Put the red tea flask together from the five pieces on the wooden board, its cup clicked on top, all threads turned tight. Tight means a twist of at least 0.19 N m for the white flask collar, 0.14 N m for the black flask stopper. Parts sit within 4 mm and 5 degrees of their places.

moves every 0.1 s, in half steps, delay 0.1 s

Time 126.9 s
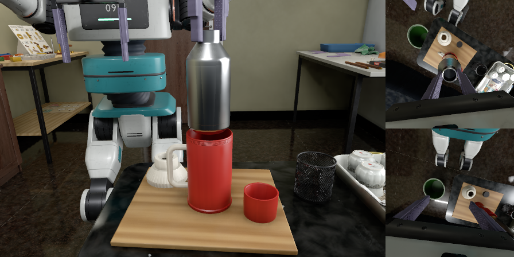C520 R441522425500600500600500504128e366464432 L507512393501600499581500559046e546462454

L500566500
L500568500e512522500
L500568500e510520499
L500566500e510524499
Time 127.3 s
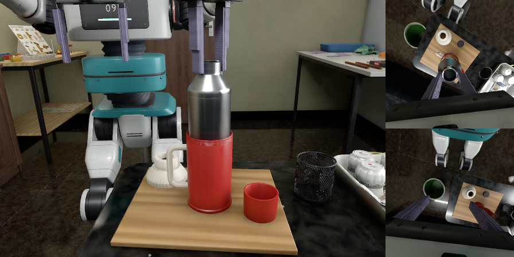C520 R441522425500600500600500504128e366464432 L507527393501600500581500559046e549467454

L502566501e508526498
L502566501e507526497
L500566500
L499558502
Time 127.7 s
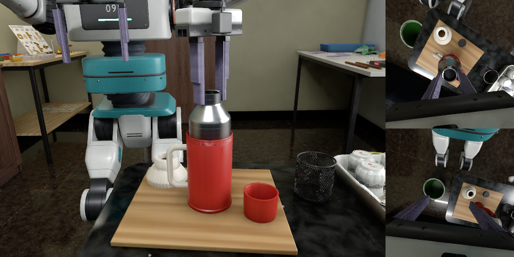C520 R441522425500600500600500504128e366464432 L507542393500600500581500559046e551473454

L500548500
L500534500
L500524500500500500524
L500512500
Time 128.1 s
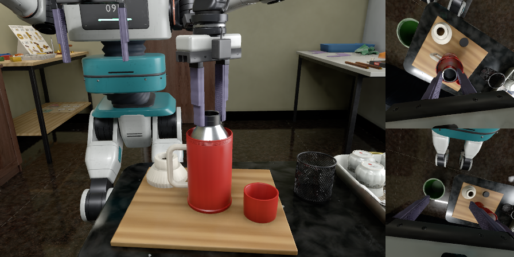C520 R441522425500600500600500504128e366464432 L507552393501600500581500559046e552478453

hold
hold
hold
hold
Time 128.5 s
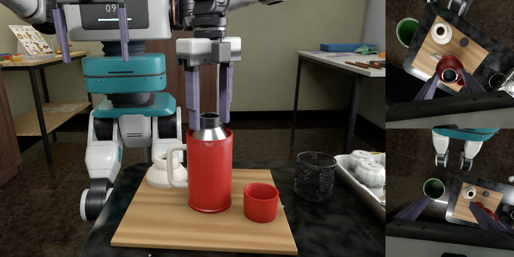C520 R441522425500600500600500504128e366464432 L507553393500600500581500559070e552479453

hold
hold
L498476503500502500500
L492456509500506500500
L477466525500508500500
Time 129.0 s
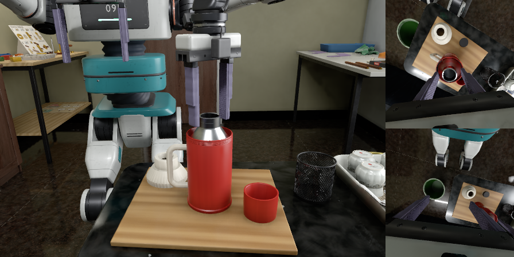C520 R441522425500600500600500504128e366464432 L507550393500600499581500558070e552478453

L461492542500508500505e501484506
L449520553500508500500
L444540561500510500509
L444556561503512499500
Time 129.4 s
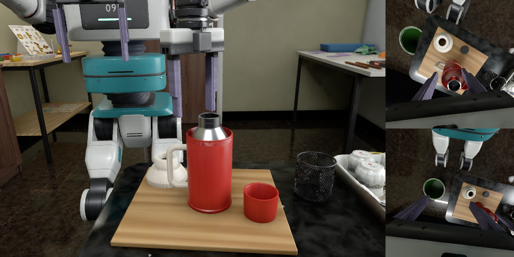C520 R441522425500600500600500504128e366464432 L497550403501600499585500553079e553475454

L446564558502512501504
L451570554502512501500
L456574550502512501500
L461578542500510500500e481528478
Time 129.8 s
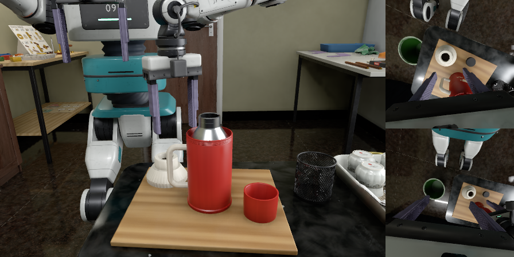C520 R441522425500600500600500504128e366464432 L486565415501600500590499544083e551480451

L469578533500510500500e478526479
L481564521500508500500
L492546509
L498524503501502503500
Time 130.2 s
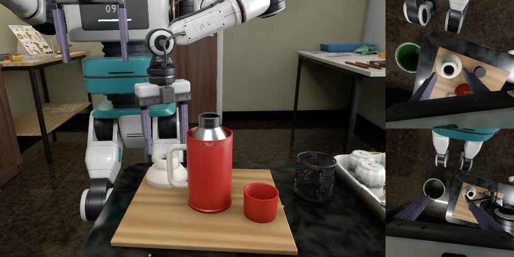C520 R441522425500600500600500504128e366464432 L480580422501600500592499539083e546486446

L500508500
hold
hold
L500514500
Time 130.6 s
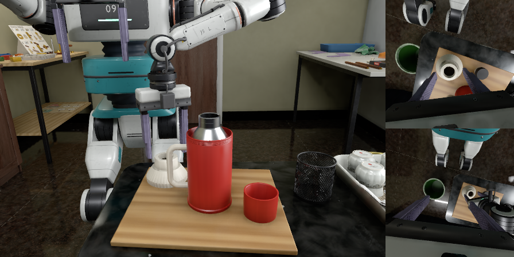C520 R441522425500600500600500504128e366464432 L480582422500600500592500538083e546488446

L500528500
L500532500
L500528500
L501516498
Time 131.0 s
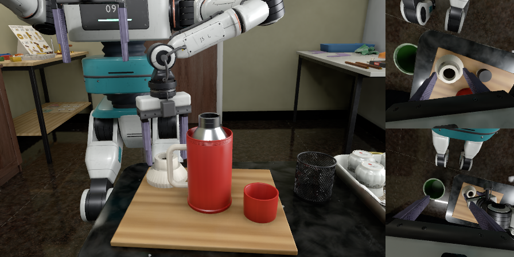C520 R441522425500600500600500504128e366464432 L480588422500600500593500538083e545491445

hold
L500500500
L500500500498500499469
hold
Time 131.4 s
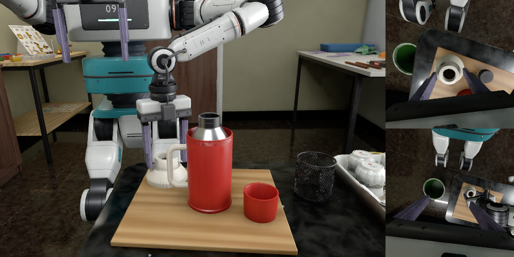C520 R441522425500600500600500504128e366464432 L480589422500600500592500538083e545492445

hold
hold
hold
hold
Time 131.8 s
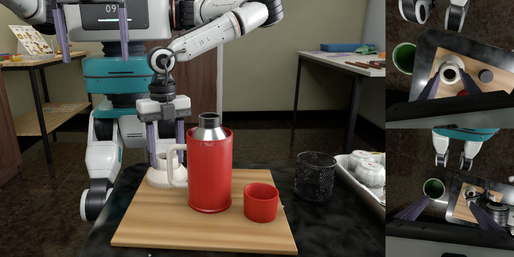C520 R441522425500600500600500504128e366464432 L480589422501600499593500538061e545492445

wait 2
L499466502500490500500
L501432503500476500500
L512410503500458500500e525452521
Re502504497 L528404508502444501500e532448532
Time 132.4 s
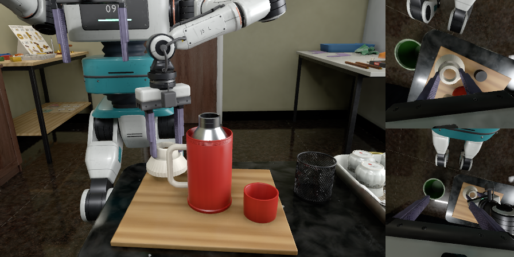C520 R441522425500600500600500504128e366464432 L481580422501600499587500550061e546489446

L541404510502438501500
R504504498501502498500 L551408509500436500500
R517514485499516490500 L558408506501436498500
R531532467500532481500 L563412502501436498500
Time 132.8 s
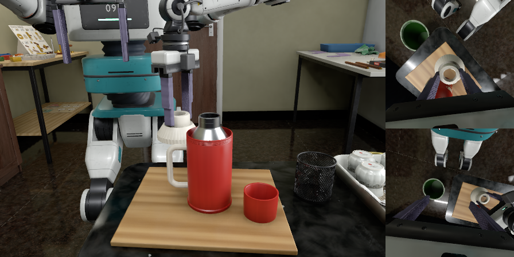C520 R442523424502600500600498502128e366465431 L490558424500600499554501584061e556479456

R541542451503544473500 L564416496500436500500
R549544439504550467500 L566418490500436500500e529474552
R551542435508550465500 L564418475501438498500
R549540434511550464500 L554424456501438498500
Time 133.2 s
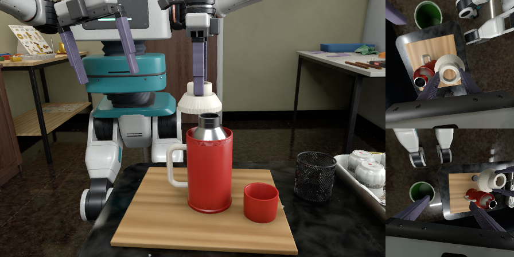C520 R451532413523597499592478468128e363473429 L505539423500600499507501600061e564474469

R549542434513550465500 L534442432501436498500
R551542435517548466500 L512462410500438500500
R552544438521548464500 L492490402498438499500
R553548444524546463500 L478512405497442498500e444484440
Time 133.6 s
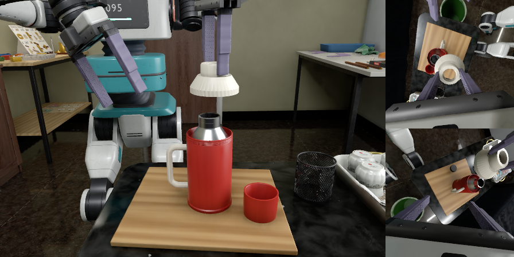C520 R463541399547589498566464434128e361485428 L511528407500600501459499591061e560469465

R555552452525544464500 L477528428498460499500
R557554463528542463500 L486534455498478499500
R557560482531540463500 L494526480497490501500
R555564500533538464500e501574513 L497510493497498501500
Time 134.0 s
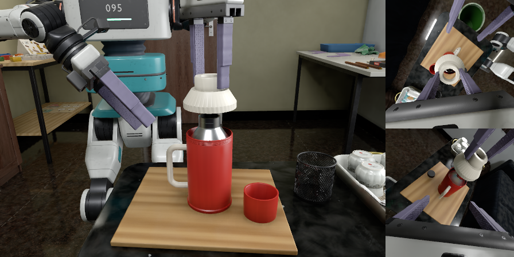C520 R475553389568573497530469410128e363500427 L507533393501600501436500577061e550468455

R551564516535536463500
R548560526537532464500
R539550520531524470500
R528536511523516479500
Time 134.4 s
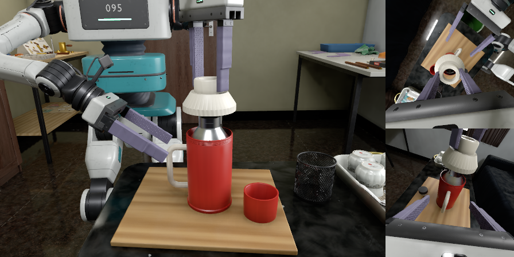C520 R485567393584555495499492400128e363518431 L507534393500600500436501577061e550468454

R516518505512508489500
R506506502503502495500
hold
hold
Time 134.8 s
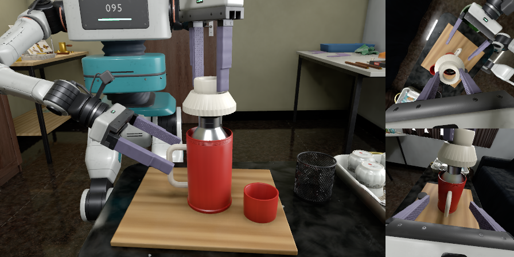C520 R488571394587548495494500400128e365526434 L507534393500600500436501577061e550468454

hold
hold
R499498502
R501498503
hold
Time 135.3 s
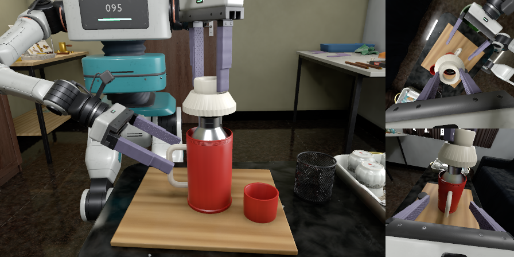C520 R488570394587548495494500400128e365526434 L507534393500600500436501577061e550468454

hold
R516508501 L501512503
R532518499 L501526506
R537522498 L502534504
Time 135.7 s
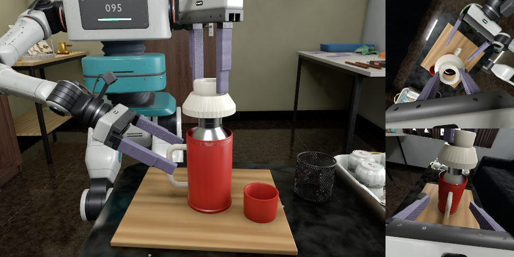C520 R491572394587548495494500400128e366526434 L507536393501600500436501577061e550469454

R537518498 L501536503
R538514496 L499536502
R538514496 L500534500
R537512498 L500526500
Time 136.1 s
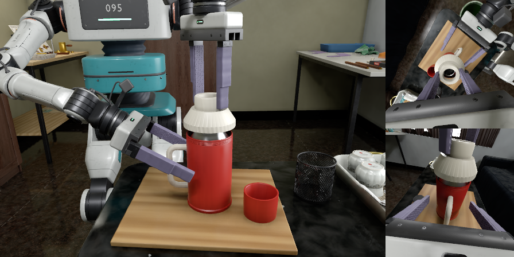C520 R499575394587548495494500400128e376529435 L507544394501600500436501577061e552472454

R539510499 L500518500
R537506498 L500516500
R533504497 L500514500
R521502497 L500508500
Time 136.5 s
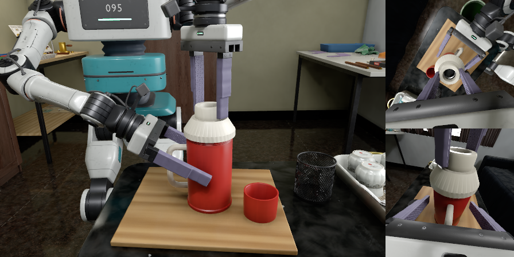C520 R508577393587548495494500400128e385530435 L507548394501600500436500577061e552474454

hold
hold
R498500499500500500465 L501502498500500500523
hold
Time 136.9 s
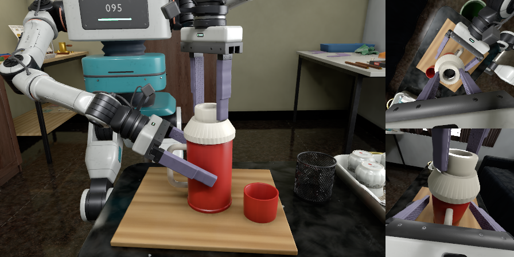C520 R509578393587548495494500400128e388530436 L507548394500600500436500577061e552475454

L500502500
hold
hold
hold
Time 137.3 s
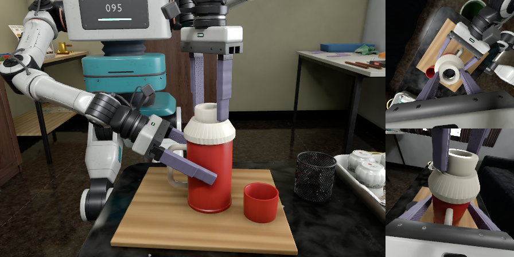C520 R509578393587548495494500400102e388530436 L507548394500600500436500577073e552475453

hold
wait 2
R500500500500500500490 L499496497
L498494496500500500468
hold
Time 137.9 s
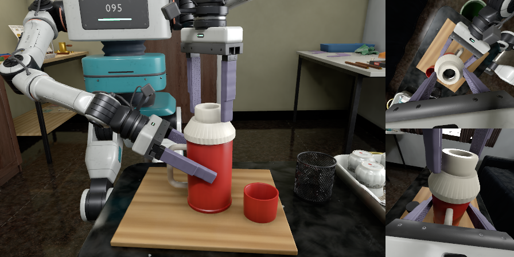C520 R509578393587548495494500400099e388530436 L507548393500600500436500577084e552475454

L498500499
hold
hold
hold
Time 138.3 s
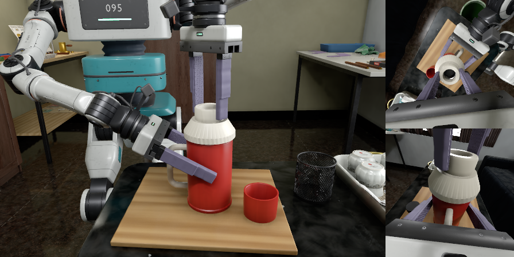C520 R509578393587548495494500400099e388530436 L507548393500600500436500577061e551474453

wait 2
L500502500
L500504500498504499500
L501504498500526500500e498498499
L501506498500554500500
L500506500500580500500
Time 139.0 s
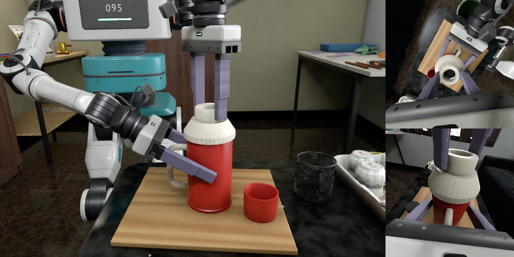C520 R509578393587548495494500400099e388530436 L507548393500600500447500585061e551474453

L500504500500596500500e501508498
L500504500500604500500
L500504500500606500500e501508498
L500504500500606500500
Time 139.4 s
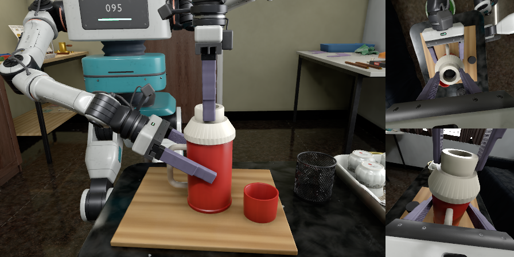C520 R509578393587548495494500400099e388530436 L507548393500600500517500599061e552476453

L500504500500606500500e501508498
L500504500500606500500
L500504500500606500500e502502501
L500504500500606500500
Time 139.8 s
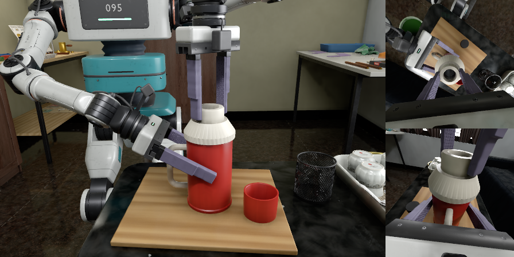C520 R509578393587548495494500400099e388530436 L507548393500600500583500556061e552477453

L500504500501606498500
L500504500501606498500
L500504500501606498500e500504500
L502504501501606498500
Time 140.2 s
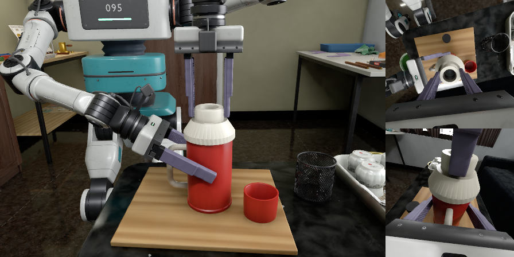C520 R509578393587548495494500400099e388530436 L507548393500600500598500479061e552479453

L502502501501606498500
L502502501501606498500e499506497
L500502500501606498500
L500502500501604498500e500502500
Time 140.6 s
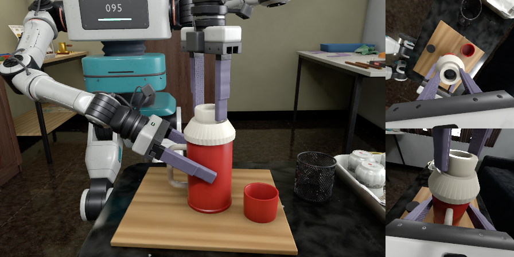C520 R509578393587548495494500400099e388530436 L507548393500600500552500415061e553480453

L500502500500604500500
L500502500500604500500
L500502500500604500500e500502500
L501502498500606500500
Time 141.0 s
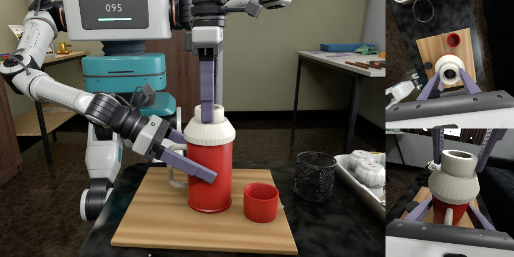C520 R509578393587548495494500400099e388530436 L507548393500600500475500403061e553481453

L501502498500606500500
L501502498500604500500e502502501
L500502500500604500500
L500502500500604500500
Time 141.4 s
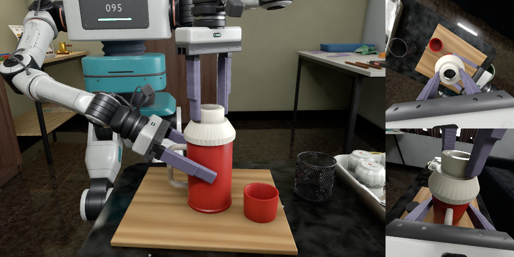C520 R509578393587548495494500400099e388530436 L507549393500600500413500451061e553482453

L500500500500604500500
L501500498500596500500e500502500
L500500500500582500515
L500500500501548498500
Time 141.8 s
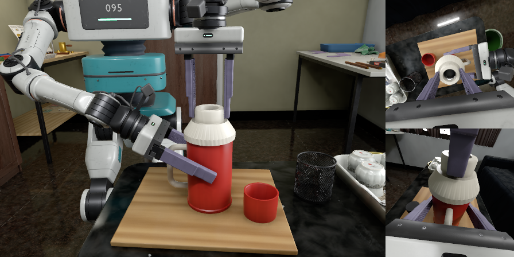C520 R509578393587548495494500400099e388530436 L507549393500600500403500524061e553483453

L500500500500516500500
hold
hold
hold
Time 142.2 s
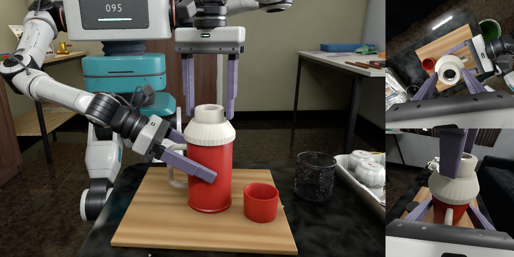C520 R509578393587548495494500400099e388530436 L507549393500600500407500538076e553483453

L500500500
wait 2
L500500500498472499500
L500500500498442499500
L500500500500420500500e497492498
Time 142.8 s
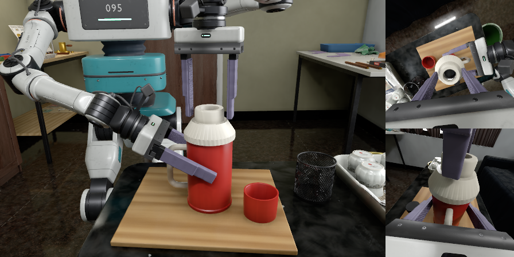C520 R509578393587548495494500400099e388530436 L507549393501600499403501523076e553483453

L500500500502402501500
L500500500500394500500
L500500500500394500500e498494499
L500500500500394500500
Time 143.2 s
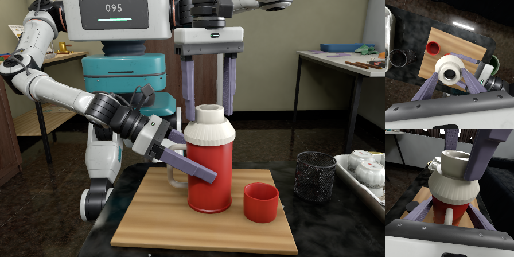C520 R509578393587548495494500400099e388530436 L507549393501600500413500451076e553483452

L500500500500394500500
L500500500500394500500e501492503
L500500500498394499500
L500498500498394499500
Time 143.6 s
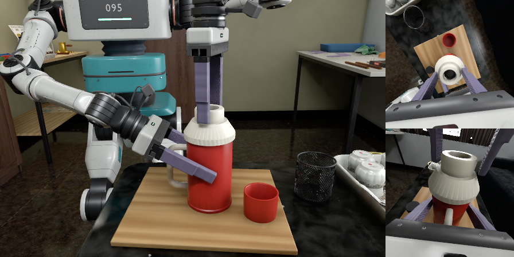C520 R509578393587548495494500400099e388530436 L507549393500600500476500403076e553481453

L500500500500394500500e501494503
L500500500500394500500
L500500500500394500500
L500500500499394502500e502492504
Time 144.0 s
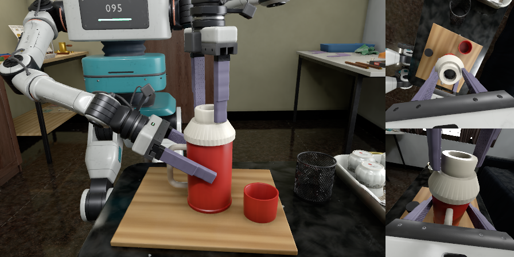C520 R509578393587548495494500400099e388530436 L507549393501600500554499416076e552480453

L502500501499394502500
L500500500500402500500
L500500500500418500500
L500500500500452500500
